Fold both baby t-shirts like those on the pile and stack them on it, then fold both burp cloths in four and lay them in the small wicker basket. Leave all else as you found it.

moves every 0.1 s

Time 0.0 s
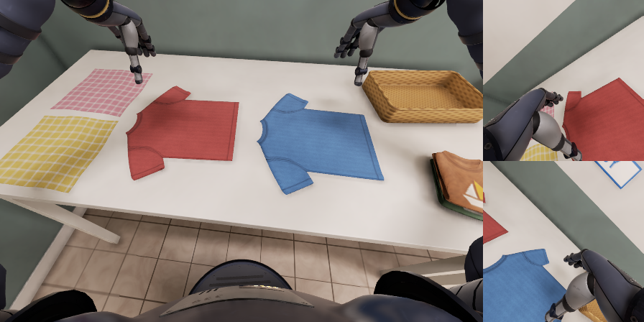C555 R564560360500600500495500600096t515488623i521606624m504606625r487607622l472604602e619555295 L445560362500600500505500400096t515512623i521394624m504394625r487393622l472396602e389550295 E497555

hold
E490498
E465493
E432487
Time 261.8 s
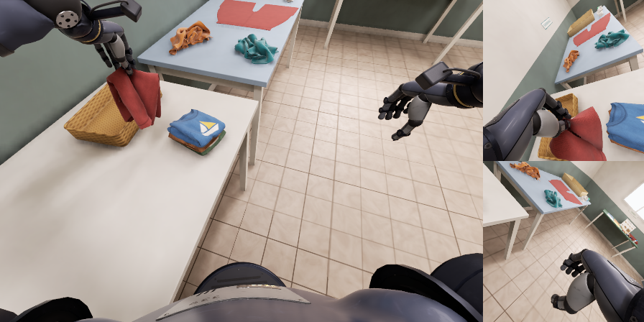C555 R588579332500600500504500600051t515514624i521579625m504579625r488580621l472582609e640553250 L429567372494599514518515403000t514460625i522447626m504446627r487453622l472451609e381533282 E495555

L504501515500494503500
L505502516500493504500
L505503517501493504500
L506503518501492504500
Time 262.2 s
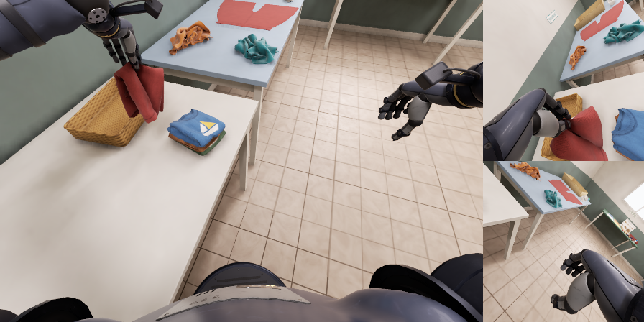C555 R588579332500600500504500600051t515514624i521579625m504579625r488580621l472582609e640553250 L431568379488598513527516405000t514460625i522448626m504446627r487453622l472451609e388532290 E495555

L506504517501492504500
L507504516501491504500
L507505514501490503500
L506506513502490502500e520496513
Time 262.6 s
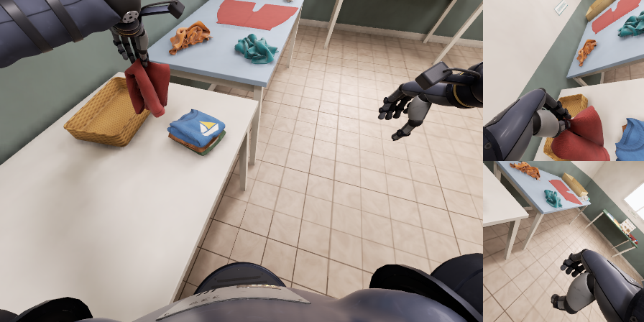C555 R588579332500600500504500600051t515514624i521579625m504579625r488580621l472582609e640553250 L434570387481597512539519410000t514460625i522448626m504446627r487453622l472451609e398532298 E495555

L506507511503490502500e519498512
L506507509504489501500
L506511507504488501500
L506513506505488501500
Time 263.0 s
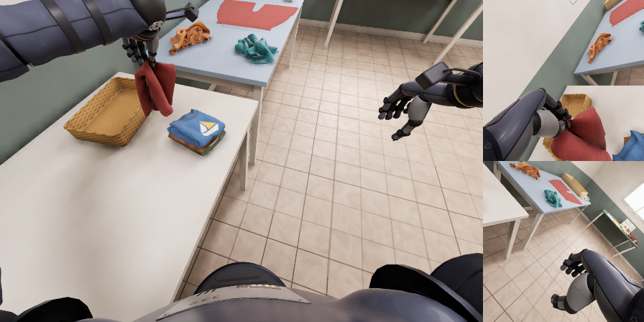C555 R588579332500600500504500600051t515514624i521579625m504579625r488580621l472582609e640552250 L436574391477596513554524419000t513460625i522448626m504446627r487453622l472451609e406532304 E495555

L507514505505489502500
L507513503505491502500
L509512500504494502500
L511510497503496502500
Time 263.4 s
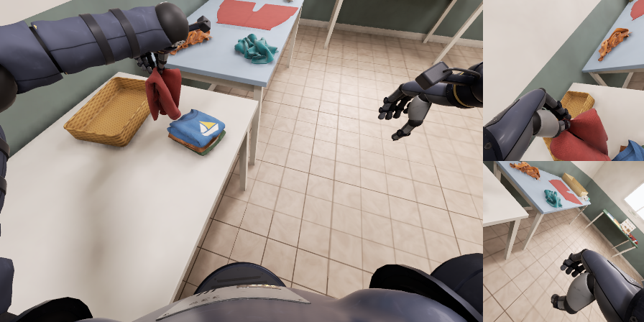C555 R588579332500600500504500600051t515514624i521579625m504579625r488580621l472582609e640552250 L439580392472595517563531429000t513460625i522448626m504446627r487453622l472451609e413536307 E495555

L513508492502498502500
L515508488501499502500
L516506488501499502500
L515506489501499501500e508499503
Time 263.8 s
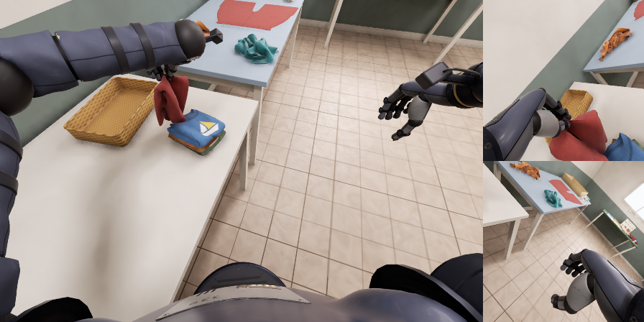C555 R588579332500600500504500600051t515514624i521579625m504579625r488580621l472582609e640552250 L446583388469593519564535432000t513460625i522448626m504446627r487453622l472451609e416537309 E495555

L513505491501499501500
L511504492
L510504492500499501500
L509503492501499501500
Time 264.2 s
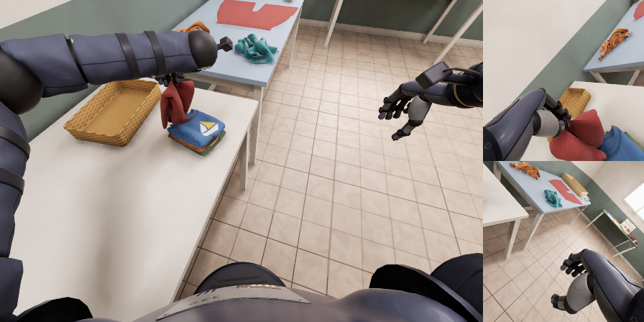C555 R588579332500600500504500600051t515514624i521579625m504579625r488580621l472582609e640552250 L451585385468593519565537433000t513460625i522448626m504446627r487453622l472451609e419537310 E495555

L508502494
L506502495500500501500
hold
hold
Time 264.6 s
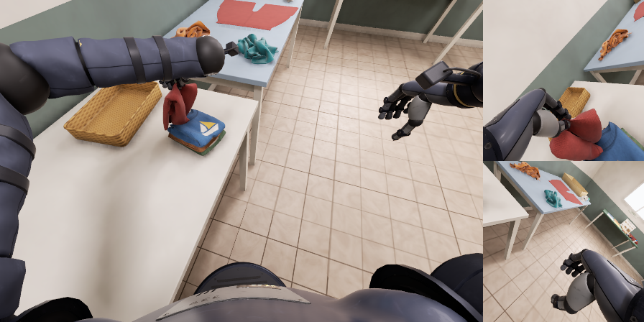C555 R588579332500600500504500600051t515514624i521579625m504579625r488580621l472582609e640552250 L453586383466592520564538433000t513460625i522448626m504446627r487453622l472451609e420538311 E495555

hold
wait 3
L503500500
L505501501500502500500
L507502501499503501500
